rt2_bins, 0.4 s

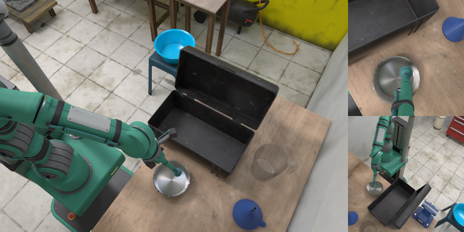R 451 223 116, 33 19 -93, 91 -34 25, 40. Camera 620 -21 1065, -29 40 -87, 83 55 -2

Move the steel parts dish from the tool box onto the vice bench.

0 146 138 165 156 80 125 0
